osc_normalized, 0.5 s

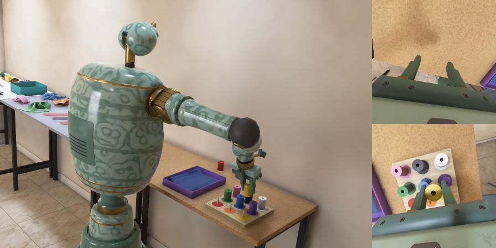R 369 -406 92, 34 0 -94, 0 -100 0, 32. L 395 332 156, 1 -1 -100, 10 -100 1, 60. Base. Camera -836 -1204 754, 69 67 -28, 71 -70 8

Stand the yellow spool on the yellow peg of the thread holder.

[-0.270, -0.158, -0.090, -0.001, 0.010, 0.000, 0.50, 0.000, 0.000, 0.000, 0.000, 0.000, 0.000, -0.09, 0.000, 0.000, 0.000]
